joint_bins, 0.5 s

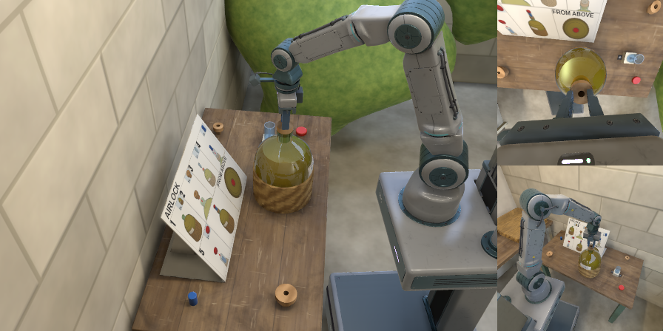R joints 18 16 -16 111 5 54 -36, 440 -229 1006, 0 0 -100, 0 -100 0, 25. Torso joints 500. Base. Camera 559 916 1952, -1 -72 -70, -100 3 -2

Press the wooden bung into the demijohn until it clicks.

129 135 129 131 130 119 126 59 128 128 128 128
